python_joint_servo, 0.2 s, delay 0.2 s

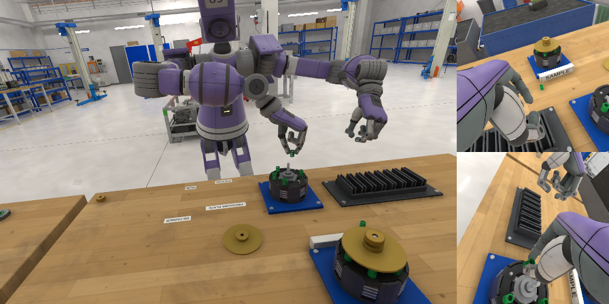R joints 114 20 -100 98 79 -45 20, 478 97 145, 0 0 -100, 45 89 0, 1, tips 15 37 124, 16 60 125, 7 45 63, -10 43 56. L joints 78 67 -53 99 86 -56 23, 538 260 167, -7 -37 -93, -98 18 0, 7, tips 18 -31 106, 18 -63 108, 6 -43 74, -10 -40 66. Torso joints 468. Base. Camera 1045 -217 440, -89 18 -41, 24 97 -9
right.servo_j([1.989, 0.356, -1.740, 1.715, 1.378, -0.792, 0.347])
right.gripper.move(0.001)
right.move_thumb(0.015, 0.037, 0.124)
right.move_index(0.016, 0.060, 0.125)
right.move_middle(0.007, 0.045, 0.063)
right.move_ring(-0.010, 0.043, 0.056)
left.servo_j([1.367, 1.162, -0.934, 1.721, 1.503, -0.972, 0.395])
left.gripper.move(0.007)
left.move_thumb(0.018, -0.031, 0.106)
left.move_index(0.018, -0.063, 0.108)
left.move_middle(0.006, -0.043, 0.074)
left.move_ring(-0.010, -0.040, 0.066)
torso.move(0.468)
base.move(0.000, 0.000, 0.000)

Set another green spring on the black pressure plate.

right.servo_j([1.932, 0.345, -1.783, 1.704, 1.314, -0.735, 0.344])
right.gripper.move(0.000)
right.move_thumb(0.016, 0.045, 0.122)
right.move_index(0.017, 0.053, 0.123)
left.servo_j([1.370, 1.164, -0.932, 1.723, 1.504, -0.974, 0.396])
left.move_thumb(0.018, -0.031, 0.107)
left.move_index(0.018, -0.062, 0.108)
left.move_middle(0.006, -0.044, 0.074)
left.move_ring(-0.010, -0.041, 0.065)
torso.move(0.467)
